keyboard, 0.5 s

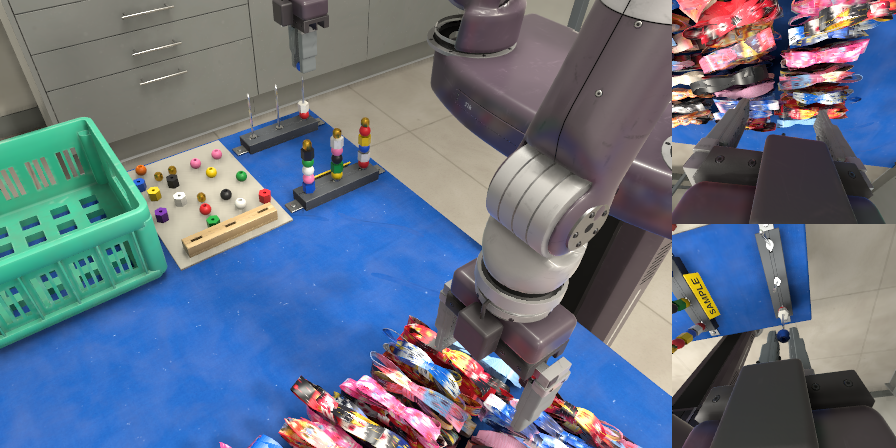R -57 430 888, 0 100 0, -56 0 83, 17. L 147 459 280, 0 100 0, -56 0 83, 94. Base. Camera 566, 0 68 73, 100 0 0

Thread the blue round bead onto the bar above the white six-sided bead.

R> f28 x17
